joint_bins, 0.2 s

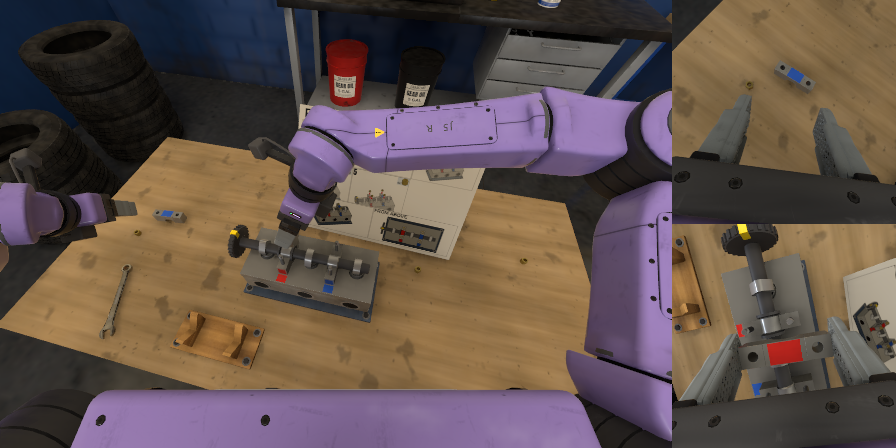R joints 114 20 80 110 86 72 -6, 403 82 199, 10 34 -93, 96 -28 0, 79. L joints 134 114 58 134 33 92 10, 441 454 177, 60 16 -79, 26 -97 0, 60. Torso joints 746. Base. Head 0 56. Camera 122 1 610, 56 0 -83, 0 -100 0

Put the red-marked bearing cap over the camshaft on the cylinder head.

124 124 125 130 123 122 134 188 128 127 128 128 128 128 129 163 128 128 128 128 128 128
